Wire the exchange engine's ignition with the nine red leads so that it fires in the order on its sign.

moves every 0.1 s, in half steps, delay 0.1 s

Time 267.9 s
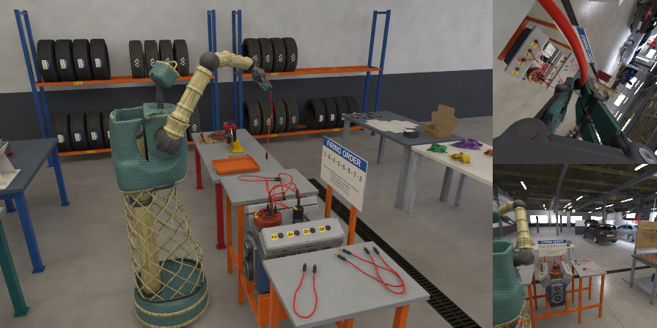C522 R530598847545558432543419459015e443552786

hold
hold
R493508498503502497500
R485520493504504496500
R475536485504504493500
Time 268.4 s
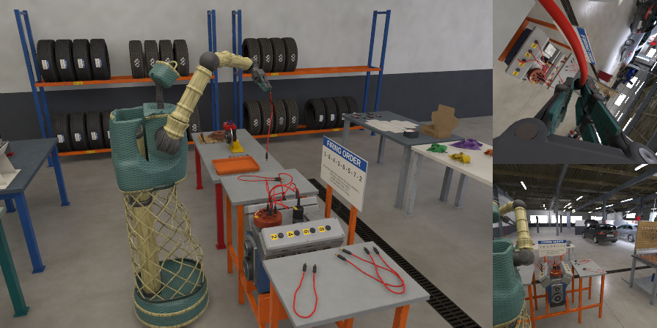C522 R529601847545558432541419458015e442551785

R464552480506506492500e492490477
R452570474509508489500e491488473
R445582469511512489500e486486474
R440588467511512489500e485486479
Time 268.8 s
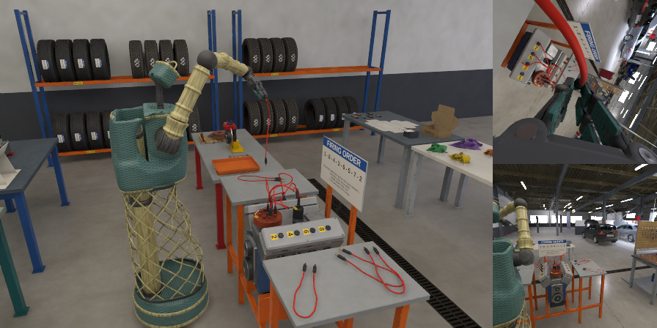C522 R521613842546558432533418453015e440549781

R438590468513512487500e483488483
R447590471513512487500e487492490
R457590475511512489500e497500500
R475594480511512489500e508506511
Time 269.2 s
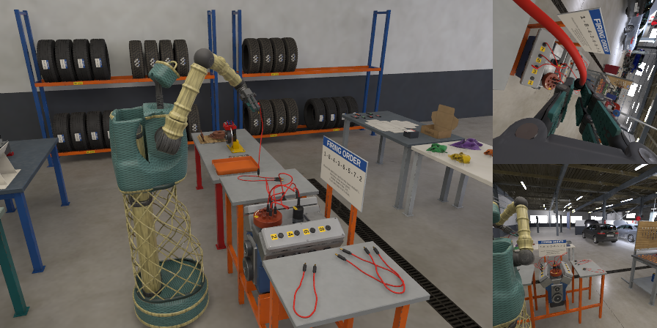C522 R508635835546559433519420443015e436546778

R492600486510512487500e519514523
R510606493512512486500e532524533
R524606499513510487500e539532540
R531608500513510487500e545538543
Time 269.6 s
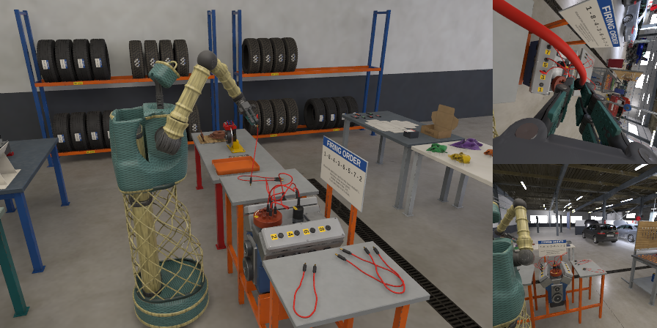C522 R509655833546559434507423437015e440549783

R533608502512510486500e546542547
R531608500512510486500e546546547
R531604500513510487500e545548546
R531604500513510487500e545552543
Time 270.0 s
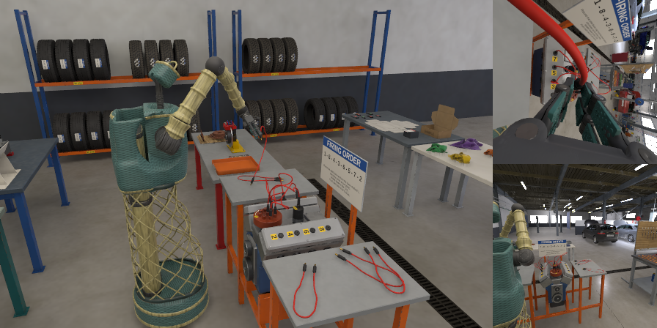C522 R516678833546559434494428431015e450559794

R528604495512510486500e543554542
R519598482512510486500e535546533
R505590468513510485500e528536523
R489576449514510486500e518520510
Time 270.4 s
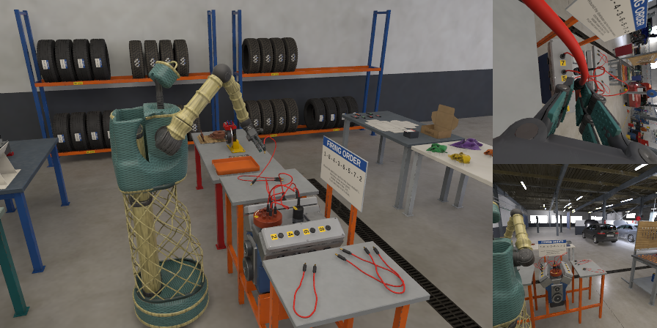C522 R521700830547560435481435426015e459570803

R476564435513510487500e513510502
R464560420511512489500e509506497
R460558413510512487500e507506496
R459558409512512486500e509508497
